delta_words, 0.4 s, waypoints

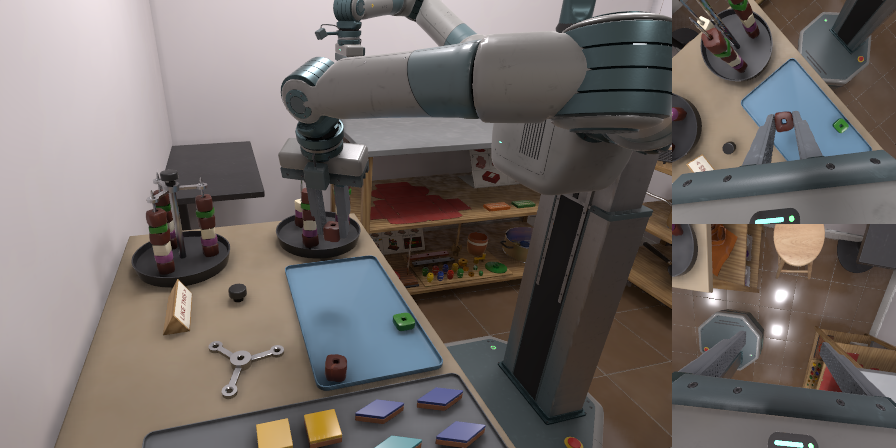R 37 260 1332, 0 100 0, -25 0 97, 128. L -3 346 686, 10 95 31, 95 0 -31, 30. Base. Camera 496, 0 44 90, 100 -1 0

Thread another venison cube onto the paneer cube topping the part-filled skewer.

R near 1 tipaway 0 L left 24 up 61 away 96 cw 8 close 3 B500500500
